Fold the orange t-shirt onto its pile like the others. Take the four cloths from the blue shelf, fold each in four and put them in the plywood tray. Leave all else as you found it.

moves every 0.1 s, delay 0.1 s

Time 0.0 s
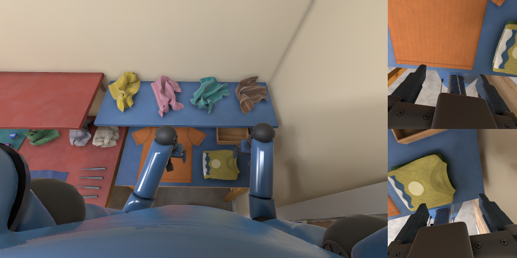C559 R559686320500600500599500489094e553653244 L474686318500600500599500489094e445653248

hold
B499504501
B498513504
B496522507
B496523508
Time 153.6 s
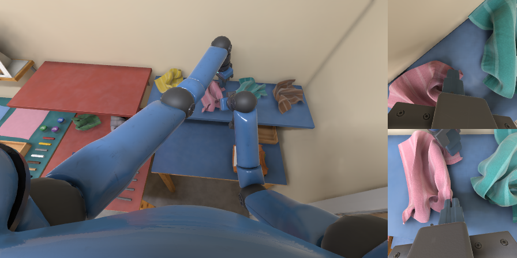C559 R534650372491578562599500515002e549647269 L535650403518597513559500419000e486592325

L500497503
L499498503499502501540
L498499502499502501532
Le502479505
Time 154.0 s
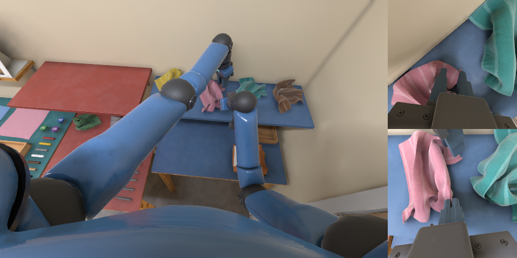C559 R534650373491578562599500515002e548647269 L535649404517598511557500418036e487583327

hold
L500498499500500500500
hold
hold
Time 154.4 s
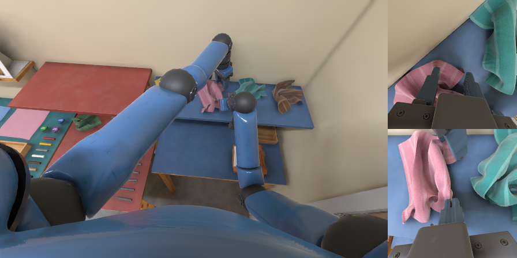C559 R534651373491578562599500515002e549647269 L534650404516598511556500417047e488580328

hold
hold
hold
L499501501501500499500e498513500
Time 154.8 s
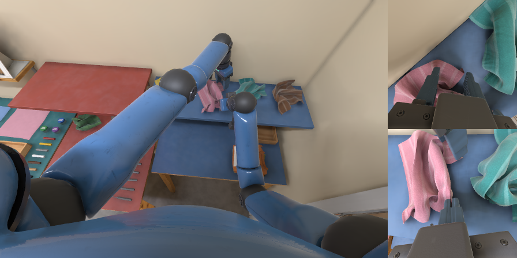C559 R534651372491578562599500515002e549647268 L534650404516598511556500417047e488580328

L499503502e496524495
L498505501502500498500e496525497
L498504502502501498500e495519496
L499504502502501498500
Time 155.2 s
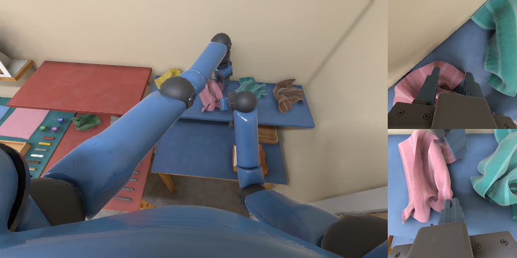C559 R534650372491578562599500515002e548647269 L534650404518598512556500417047e486587326

L499505500501500498500
L499502500501500498500
hold
hold
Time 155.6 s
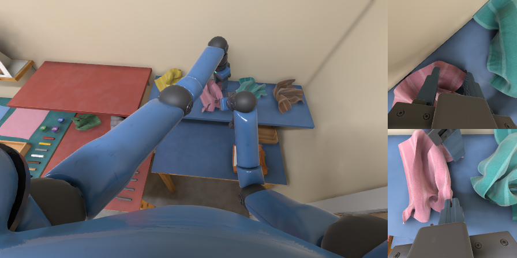C559 R534650373491578562599500515002e549647269 L533652405521597514556500417047e485593325

hold
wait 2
L501499501
hold
L500500500
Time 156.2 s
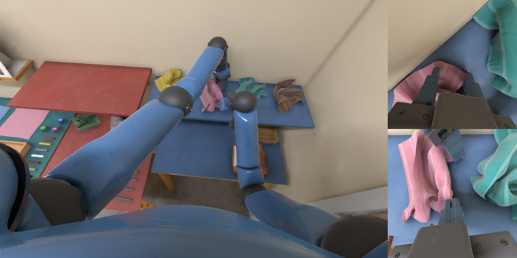C559 R534650373491578562599500515002e549647269 L534652405521597514556500417047e485591326

hold
hold
hold
L500501500
L500502500
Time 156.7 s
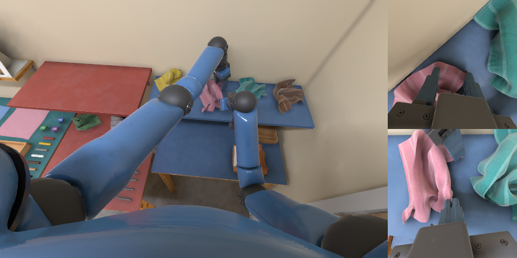C559 R534650373491578562599500515002e549647269 L534652405521597514556500417047e485591326

hold
L500501499
L500501499
L500502499
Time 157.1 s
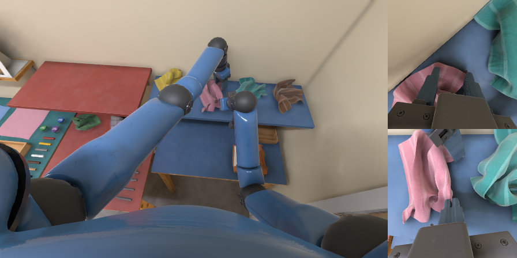C559 R534650373491578562599500515002e548647269 L534653405521597514556500417047e485592326

L500502500
hold
L500501500
L500501500500500500494
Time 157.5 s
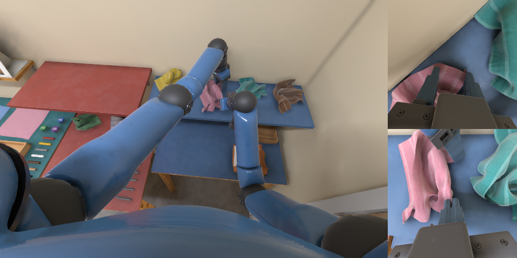C559 R534650373491578562599500515002e548647269 L534654405521597514556500417047e485591326

L500501499
L500501499
L500502499
L500502500
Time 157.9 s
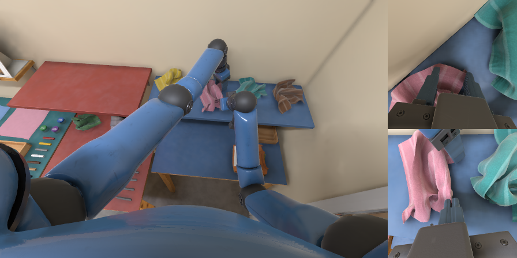C559 R534650373491578562599500515002e548647269 L534654405521597514556500417047e485591326

hold
L500502500500500500494
L500503500
L500503499
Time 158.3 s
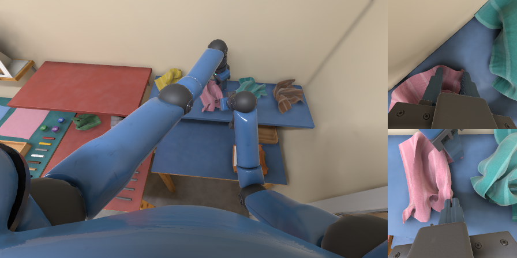C559 R534650373491578562599500515002e549647269 L534655406521597515556500417035e485591326

hold
L500503499499500500494
L500504499
L500504499500500500494
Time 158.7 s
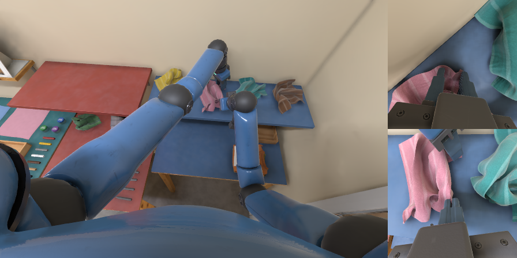C559 R534650373491578562599500515002e549647269 L534655405521597515556500417029e485591326

hold
L500503499499500500494
L501504498
L500504498500500500493
